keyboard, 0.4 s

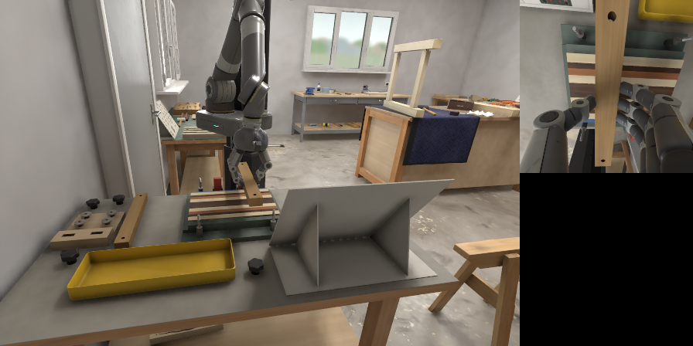R -29 358 843, -4 100 -1, -98 -4 -19, 34, tips 0 -29 175, 30 28 178, 0 28 178, -30 28 178. Base. Camera 1353, 1 37 93, 100 -3 0

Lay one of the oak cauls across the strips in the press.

> d53 f5 w13 x15
